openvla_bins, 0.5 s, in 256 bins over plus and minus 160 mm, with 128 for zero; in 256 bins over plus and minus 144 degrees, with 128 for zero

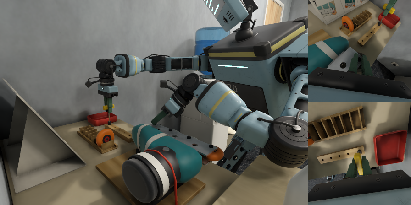R -222 34 872, -1 97 26, -67 -19 71, 15. L 5 72 708, -67 64 38, 29 -25 93, 12. Base. Camera 357, 1 -97 -25

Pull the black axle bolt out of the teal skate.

128 151 134 128 128 128 93 128 128 128 128 128 128 0 128 128 128
